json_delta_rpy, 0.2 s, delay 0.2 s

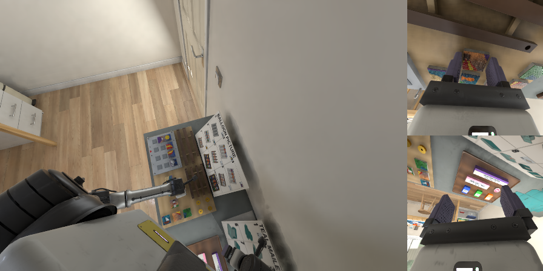R 75 -211 1077, -20 7 -98, -7 -100 -6, 94. L 154 157 849, 0 0 -100, -59 -81 0, 50. Base. Camera 207 31 1794, 30 20 -93, 56 -83 0

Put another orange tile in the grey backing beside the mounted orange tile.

{}
